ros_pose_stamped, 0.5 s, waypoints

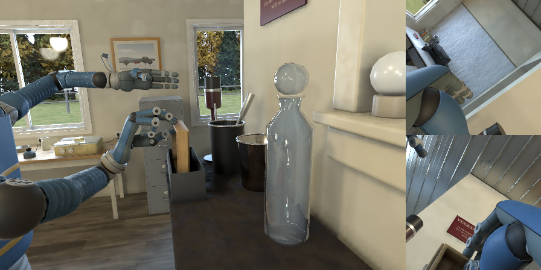R 759 -29 222, 100 1 8, -8 0 100, 3, tips 27 58 197, 42 87 199, 11 87 199, -18 69 90. L 746 321 391, 71 -70 -9, -70 -71 0, 154, tips 26 17 196, 37 -167 199, 7 -168 200, -22 -169 194. Camera 721 -974 389, 16 96 -22, 98 -17 -4
right_pose: {position: {x: 0.7595, y: -0.0288, z: 0.2217}, orientation: {x: 0.476, y: 0.484, z: 0.522, w: 0.517}}
right_gripper: {position: 0.0027}
right_thumb: {thumb_x: 0.0271, thumb_y: 0.0585, thumb_z: 0.1975}
right_index: {index_x: 0.0424, index_y: 0.0871, index_z: 0.1994}
right_middle: {middle_x: 0.0111, middle_y: 0.0871, middle_z: 0.1990}
right_ring: {ring_x: -0.0184, ring_y: 0.0692, ring_z: 0.0897}
left_pose: {position: {x: 0.7461, y: 0.3211, z: 0.3912}, orientation: {x: 0.683, y: -0.282, z: 0.623, w: 0.256}}
left_gripper: {position: 0.1536}
left_thumb: {thumb_x: 0.0264, thumb_y: 0.0173, thumb_z: 0.1964}
left_index: {index_x: 0.0371, index_y: -0.1670, index_z: 0.1985}
left_middle: {middle_x: 0.0070, middle_y: -0.1676, middle_z: 0.1996}
left_ring: {ring_x: -0.0221, ring_y: -0.1686, ring_z: 0.1936}

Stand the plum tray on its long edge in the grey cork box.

right_pose: {position: {x: 0.7565, y: -0.0286, z: 0.1687}, orientation: {x: 0.475, y: 0.485, z: 0.522, w: 0.517}}
right_gripper: {position: 0.0000}
right_thumb: {thumb_x: 0.0308, thumb_y: 0.0873, thumb_z: 0.1865}
right_index: {index_x: 0.0391, index_y: 0.0733, index_z: 0.1938}
right_middle: {middle_x: 0.0100, middle_y: 0.0759, middle_z: 0.1938}
right_ring: {ring_x: -0.0184, ring_y: 0.0693, ring_z: 0.0896}
left_pose: {position: {x: 0.7462, y: 0.3217, z: 0.3910}, orientation: {x: 0.683, y: -0.282, z: 0.624, w: 0.255}}
